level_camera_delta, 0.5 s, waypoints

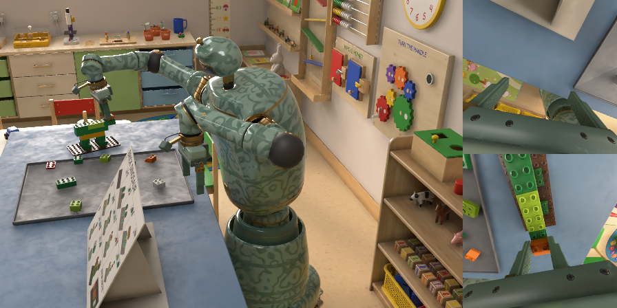R -499 769 1992, 14 99 8, -53 0 85, 31. L -113 729 1361, 0 100 0, -39 0 92, 110. Base. Camera 893, 0 43 90, 100 0 0

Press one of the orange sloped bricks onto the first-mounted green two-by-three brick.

R496501498498500500469 L499500500 B500500500
